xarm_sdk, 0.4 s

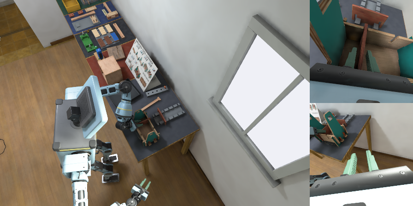R 420 -369 193, 57 67 -47, 76 -65 0, 27. L 431 132 90, 73 26 -63, 34 -94 1, 27. Base. Camera 439 -620 1791, 8 48 -87, 99 -16 0
right.set_servo_cartesian([419.7, -369.3, 192.8, 179.9, -61.7, 49.9])
right.set_gripper_position(211)
left.set_servo_cartesian([431.3, 132.3, 90.2, 179.5, -50.8, 20.5])
left.set_gripper_position(208)
base.move(0.0, 0.0, 0.0)

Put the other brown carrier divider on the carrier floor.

right.set_servo_cartesian([419.7, -369.4, 192.7, 179.9, -61.7, 49.8])
left.set_servo_cartesian([427.0, 123.3, 130.1, 179.4, -50.9, 18.5])
base.move(0.2, 0.0, 0.0)
